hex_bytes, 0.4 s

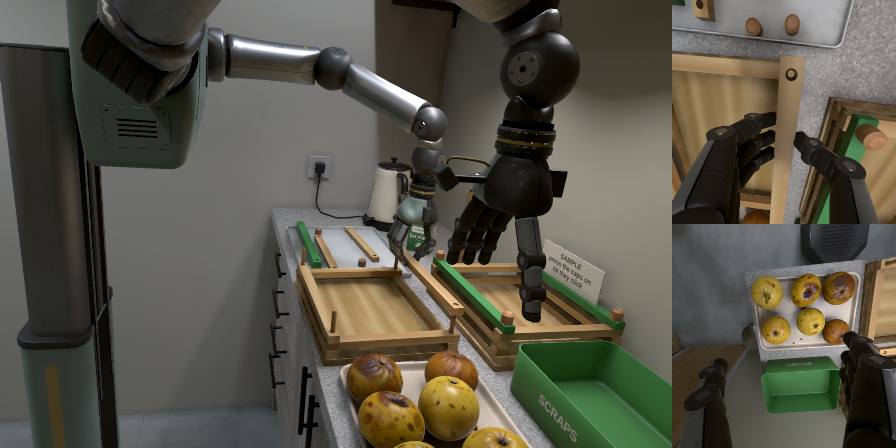R 210 219 530, 0 100 0, -19 0 98, 126, tips 0 -75 145, 23 74 147, 0 74 147, -23 74 147. L 208 409 1072, -6 100 -4, 97 7 24, 16, tips 0 18 144, 23 -15 146, 0 -15 146, -23 -16 146. Base. Camera 521, 3 31 95, 100 -8 0

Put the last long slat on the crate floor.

8008008008008008000008008008008008008008008008008008008008098229D1800800800FD5800800800800800800800800800800800800800800800
